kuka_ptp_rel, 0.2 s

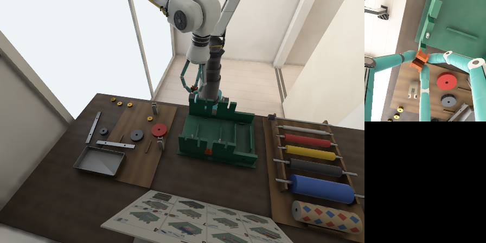R joints 115 22 -114 85 -73 81 -111, 563 -38 174, 3 -10 -100, 98 -20 5, 16, tips 0 -22 203, 10 4 199, -10 5 199. Torso joints 310. Base. Camera 1109 58 644, -61 -17 -77, -22 97 -4

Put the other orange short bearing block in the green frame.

PTP_REL {A1 -0.58, A2 -6.59, A3 1.42, A4 -3.44, A5 -0.59, A6 0.93, A7 -1.82}
GRIP(1.2)
